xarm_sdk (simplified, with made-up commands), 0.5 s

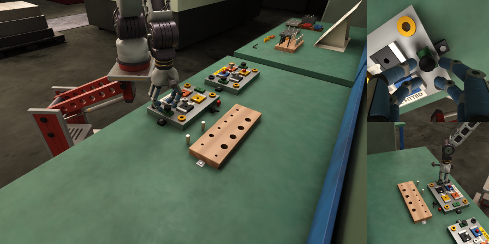R 477 -389 61, 0 1 -100, -89 -45 0, 36, tips 18 -26 147, 18 26 147, -18 18 145, -18 -18 145. Base. Camera 553 -1070 503, -1 79 -61, 100 3 2
arm.set_servo_cartesian([476.9, -389.4, 61.1, -179.9, 0.5, -63.3])
arm.set_gripper_position(240)
arm.move_thumb(18.1, -25.7, 146.7)
arm.move_index(18.4, 25.9, 147.1)
arm.move_middle(-18.4, 18.4, 144.7)
arm.move_ring(-18.4, -18.5, 144.7)
base.move(0.0, 0.0, 0.0)

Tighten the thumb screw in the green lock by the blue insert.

arm.set_servo_cartesian([467.6, -405.0, 61.3, -179.6, 0.3, 0.2])
arm.set_gripper_position(234)
arm.move_thumb(18.1, -25.4, 146.7)
arm.move_index(18.4, 25.8, 146.6)
arm.move_middle(-18.4, 25.0, 146.2)
arm.move_ring(-18.4, -24.7, 146.1)
base.move(0.1, 0.0, 0.0)
